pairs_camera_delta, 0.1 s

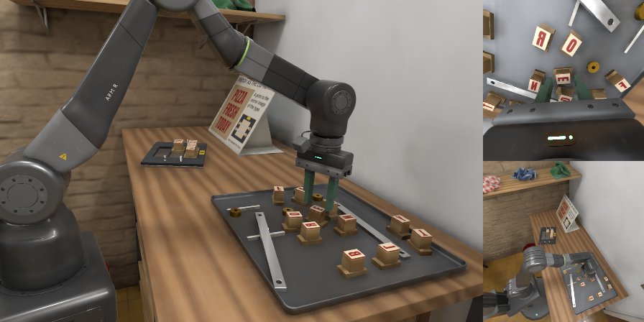R 171 89 747, -5 95 31, -73 -24 64, 43. Base. Camera 365, 5 -95 -31

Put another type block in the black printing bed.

position x=-1 y=+17 z=+5
